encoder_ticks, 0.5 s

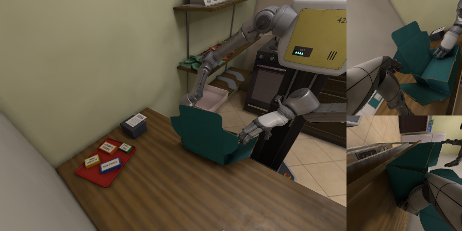R joints -2 51 -22 100 92 -27 -122, 546 -373 889, 80 0 -60, -2 100 -3, 7, tips 17 39 134, 24 63 135, 7 62 134, -11 60 131. L joints 81 29 -122 122 -5 -69 121, 480 -64 1042, 22 -14 -97, -81 52 -26, 104, tips 8 19 128, 25 -121 130, 6 -121 131, -11 -122 127. Torso joints 930. Base. Camera 1059 24 1599, -56 -54 -63, -65 75 -7
2021,2625,1798,3183,3094,1736,665,7,17,39,134,24,63,135,7,62,134,-11,60,131,2972,2378,664,3441,1991,1267,3427,104,8,19,128,25,-121,130,6,-121,131,-11,-122,127,930,0,0,2048

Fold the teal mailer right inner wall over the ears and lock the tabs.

2011,2600,1833,3170,3152,1717,588,14,16,35,134,24,67,135,7,66,134,-11,64,131,2974,2378,664,3444,1993,1265,3426,104,8,19,128,25,-121,130,6,-121,131,-11,-121,127,930,0,0,2048
